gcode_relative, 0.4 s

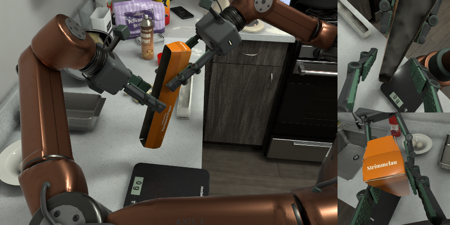R 561 145 310, 20 80 -57, 98 -18 8, 47. L 574 196 266, -7 -68 -73, -98 18 -8, 70. Camera 53 567 739, 60 -49 -64, -63 -78 1

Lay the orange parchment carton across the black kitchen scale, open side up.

T1 G91 G1 X0.0 Y0.0 Z0.0 A0.0 B0.0 C0.0 S43.5
T2 G91 G1 X-1.6 Y-16.4 Z-18.1 A-0.2 B-0.2 C-0.1 S45.0
